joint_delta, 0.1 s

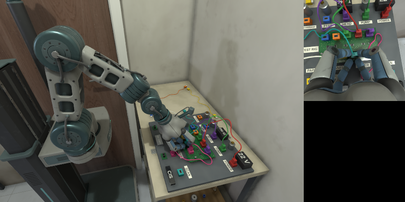R joints 77 -76 4 136 2 10 139, 496 -179 44, 50 -5 -86, -67 -65 -36, 21, tips 0 -24 157, 22 0 157, 0 17 155, -19 0 155. Torso joints 544. Base. Camera 295 -598 562, 14 82 -56, 98 -20 -5

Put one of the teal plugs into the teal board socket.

R501502504501496497499519t500496502i504500501m500516504r493500503 B500500500
